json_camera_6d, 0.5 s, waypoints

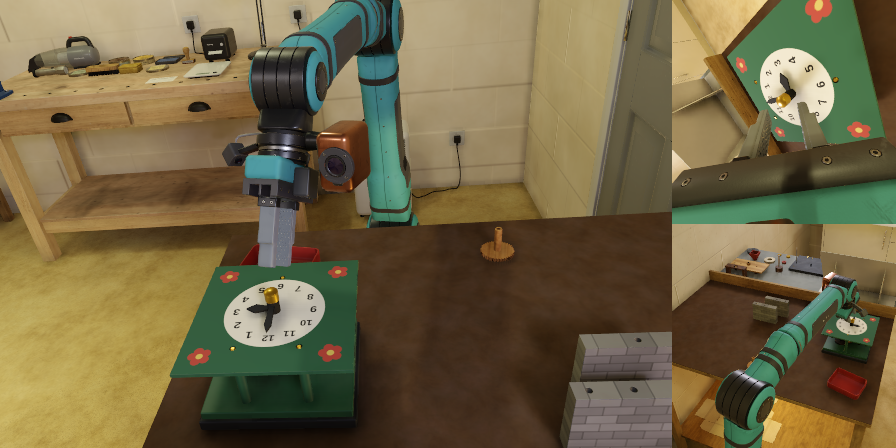R -77 42 668, -7 100 -2, 33 4 94, 34. Base. Camera 1453, -10 -85 -51
{"arm": {"position": [-0.077, 0.042, 0.668], "rotation": [-0.940, -0.063, 0.334, 0.332, 0.041, 0.942], "gripper": 0.034}, "base": [0.000, 0.000, 0.000]}

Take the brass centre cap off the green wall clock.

{"arm": {"position": [-0.080, 0.081, 0.669], "rotation": [-0.944, -0.083, 0.320, 0.315, 0.068, 0.947], "gripper": 0.034}, "base": [0.000, 0.000, 0.000]}
